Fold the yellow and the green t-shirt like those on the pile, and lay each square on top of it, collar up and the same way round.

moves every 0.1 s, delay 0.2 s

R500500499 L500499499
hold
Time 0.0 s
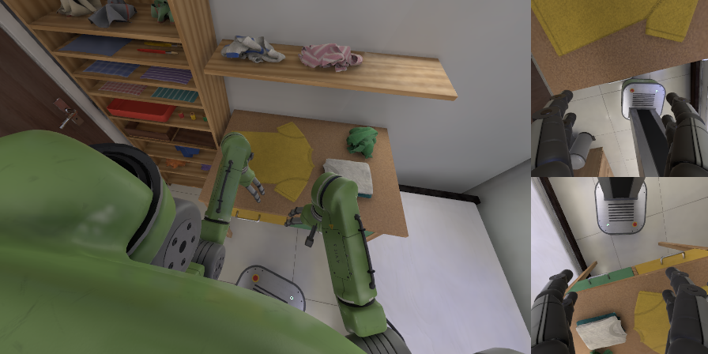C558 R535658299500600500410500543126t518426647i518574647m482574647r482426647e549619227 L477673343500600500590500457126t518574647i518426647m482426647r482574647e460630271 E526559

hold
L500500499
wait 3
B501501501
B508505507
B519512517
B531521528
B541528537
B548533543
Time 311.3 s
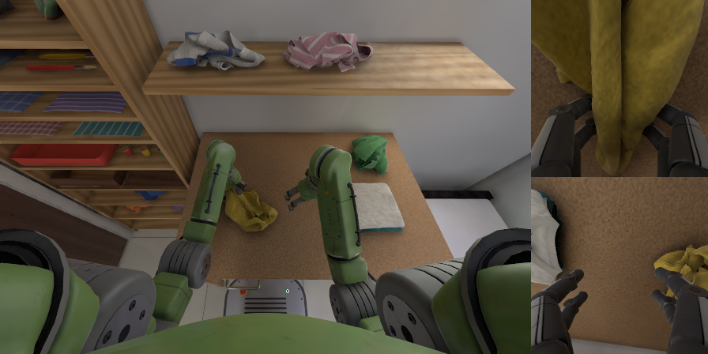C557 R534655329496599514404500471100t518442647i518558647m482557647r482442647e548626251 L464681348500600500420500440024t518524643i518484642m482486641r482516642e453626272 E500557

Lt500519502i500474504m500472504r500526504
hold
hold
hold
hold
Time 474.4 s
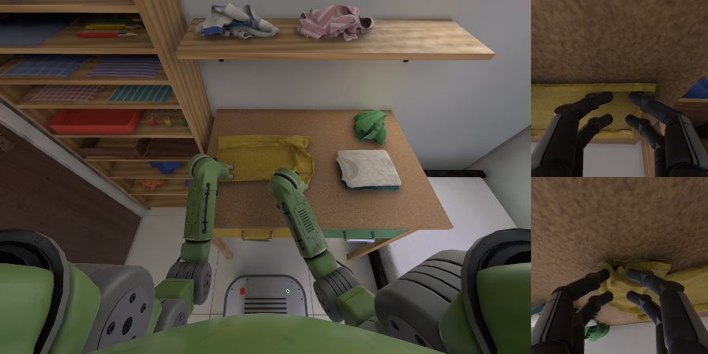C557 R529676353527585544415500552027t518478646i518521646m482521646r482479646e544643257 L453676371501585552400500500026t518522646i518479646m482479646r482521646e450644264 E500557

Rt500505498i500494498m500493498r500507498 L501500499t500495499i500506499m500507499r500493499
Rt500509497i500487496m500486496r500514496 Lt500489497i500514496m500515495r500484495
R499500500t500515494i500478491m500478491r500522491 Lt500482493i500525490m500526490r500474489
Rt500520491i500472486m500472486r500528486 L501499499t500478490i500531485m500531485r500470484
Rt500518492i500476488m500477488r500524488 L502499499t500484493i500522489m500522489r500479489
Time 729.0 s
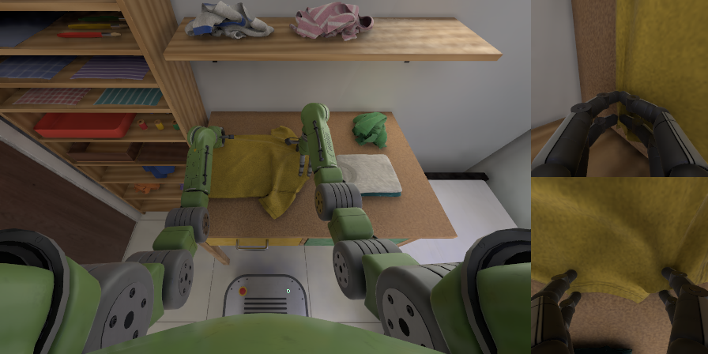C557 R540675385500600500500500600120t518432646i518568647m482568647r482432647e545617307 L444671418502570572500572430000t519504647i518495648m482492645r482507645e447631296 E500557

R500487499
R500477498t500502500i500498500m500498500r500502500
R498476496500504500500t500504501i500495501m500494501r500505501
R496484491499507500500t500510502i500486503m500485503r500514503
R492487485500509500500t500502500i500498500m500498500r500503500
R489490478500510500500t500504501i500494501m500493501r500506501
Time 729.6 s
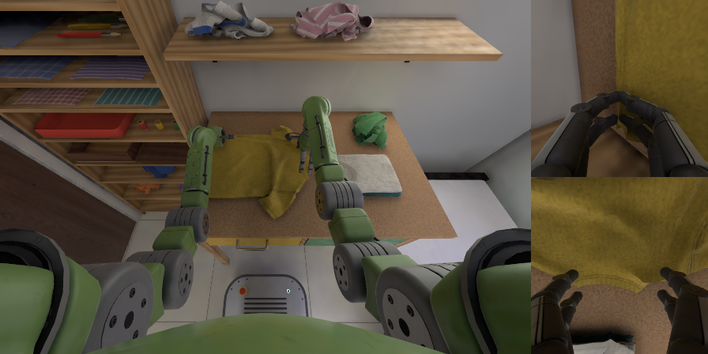C557 R540666383500600500505499600109t518437647i518562648m482561648r482438648e544614306 L444671418502570572500572430000t519504647i518495648m482492645r482507645e447631296 E500557

R485491473500510500500t500496499i500505498m500503498r500496498
R483492470499510501500t500502499i500500498m500499498r500500498
R483495470499510501500t500503499m500501499
R483497471499510500500t500506499i500498499m500498499r500503499
R482499472499510500500t500502500i500498500m500497500r500503500
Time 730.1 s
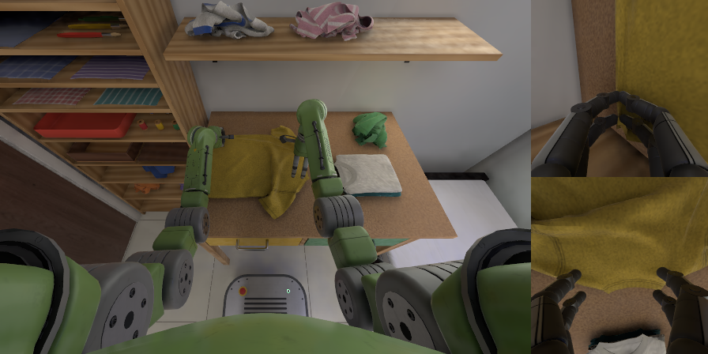C557 R532662370500600501523499597104t518440647i518560647m482558647r482440647e542616294 L444671419502570572500572430000t519504647i518495648m482492645r482507645e447631296 E500557

R483501472499511500500t500507501i500488501m500487501r500512501
R482503472499511500500t500500501i500498500m500498500r500503500
R481505472499511500500t500502500i500496500m500498500r500503500
R482508473499511500500t500501499
R484510476500511500500i500496500m500498500r500502500
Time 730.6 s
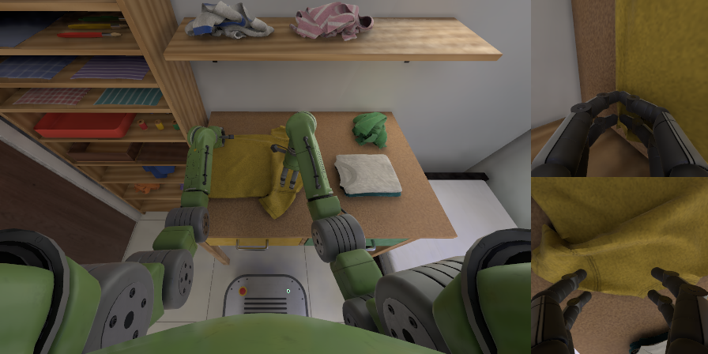C557 R522663356500600501541499591093t518445647i518554647m482552647r482447647e540618282 L444671419502570572500572430000t519504647i518495648m482492645r482507645e447631296 E500557

R488511482500511501500t500502500i500499500m500499500r500501500
R492514489499509501500t500506500i500491500m500490500r500511500
R497519495499505500500t500502500i500499500m500499500r500501500
R500524498t500504500i500494500m500494500r500505500
R506517498500499500500t500499500i500503500m500504500r500496500
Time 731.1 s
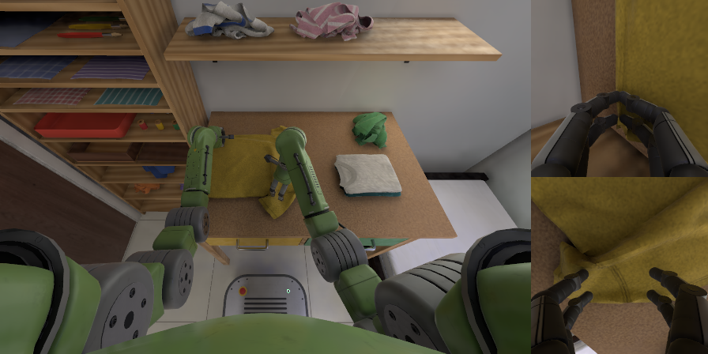C557 R517670348500600500556500583081t518451647i518548647m482547647r482454647e540621275 L444671419502570572500572430000t519504647i518495648m482492645r482507645e447631297 E500557

R512505497501498501500
R514500496501497501500
R515500497500496500500i500503500m500503500r500498500
R515500497500496499500
R515500498500497500500
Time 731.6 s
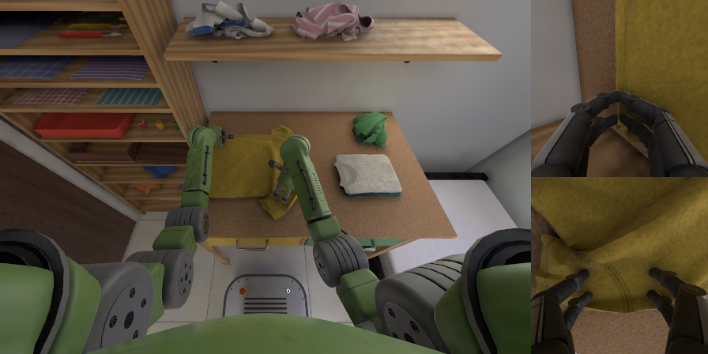C557 R522675347500600500553500585084t518450647i518550647m482550647r482450647e542623273 L444671419502570572500572430000t519504647i518495648m482492645r482507645e447631297 E500557

R514500498500497500500
R515500497500497500500i500500499
R515500497500496500500m500501499
R515500497500496500500
R514500497500497499500r500500499
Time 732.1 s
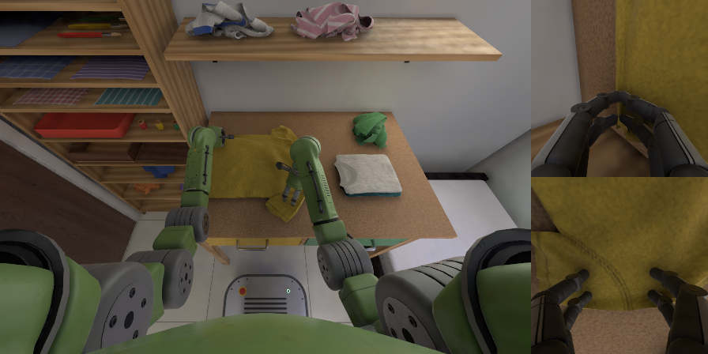C557 R530675346500600500547500588084t518450647i518550646m482551647r482449647e544624271 L444671419502570572500572430000t519504647i518495648m482492645r482507645e447631297 E500557

R514500497500497499500
R514500498500497500500
R514499498500497500500m500499501
R515499497500497500500i500500501
R513500497500497500500r500500501
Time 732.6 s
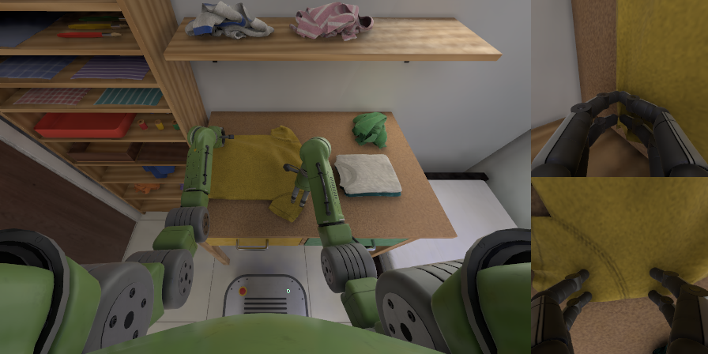C557 R537675345500600500542500591085t518450647i518550646m482551646r482449646e546625269 L444671419502570572500572430000t519504647i518495648m482492645r482507645e447631297 E500557

R508500498500498500500
hold
hold
hold
hold
hold
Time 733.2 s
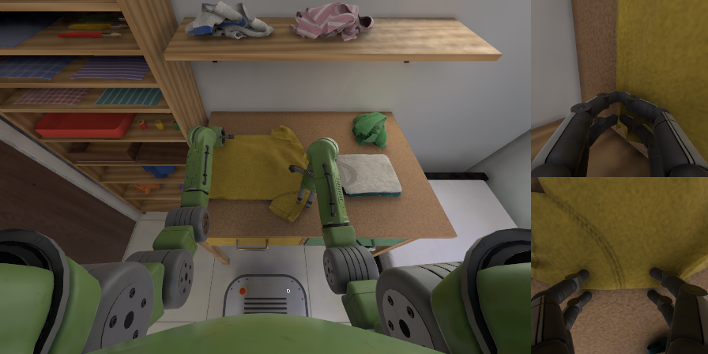C557 R540675345500600500539500592085t518450647i518550647m482550647r482449647e547625269 L444671419502570572500572430000t519504647i518495648m482492645r482507645e447631297 E500557

hold
Ri500500499
R501497499
R501485501
R500472504500499499500i500499500
R500472507500493498500t500501500r500501500
R500480509500488497500m500499500r500502500
R500485512500485496500t500503500i500494501m500496500r500505500
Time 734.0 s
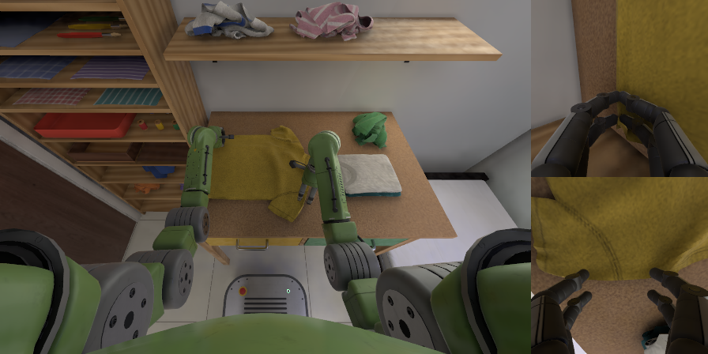C557 R541666347501600500536499593084t518450647i518550646m482550647r482449647e546621271 L444671419502570572500572430000t519504647i518495648m482492645r482507645e447631297 E500557

R500486515501484495500t500502500i500498501m500499500r500501500
R501487517501483495500t500502500i500495500m500497500r500503500
R501487518501483495500t500506500i500491500m500491500r500509500
R501488520501484495500t500499500i500499500m500499500r500501500
R501489522501484495500t500504500i500495500m500494500r500506500
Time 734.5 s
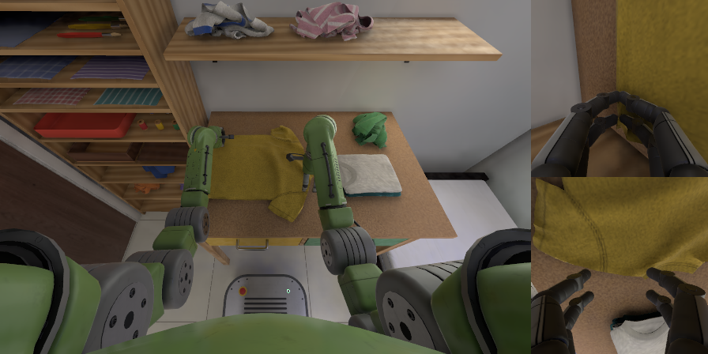C557 R541659356510599503504497600070t518455647i518542647m482544647r482457647e544618280 L444671419502570572500572430000t519504647i518495648m482492645r482507645e447631296 E500557

R501490524501484495500t500499500i500505500m500503500r500497500
R501491524501484495500i500503500m500502500r500498500
R501492525502484495500t500499500
R501492525502483496500t500501500m500500499r500499500
R501493525501483496500t500501500
